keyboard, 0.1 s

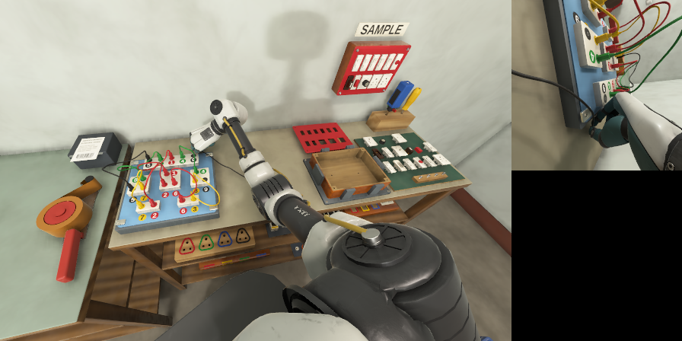R -193 550 557, -37 84 40, -74 -1 -67, 0, tips 15 38 124, 16 55 126, 6 44 66, -10 42 59, -21 40 54. Base. Head -38 46. Camera 578, 4 77 64, 100 -5 0

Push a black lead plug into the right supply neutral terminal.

> thumb 0 1 -1 index 0 -1 -1
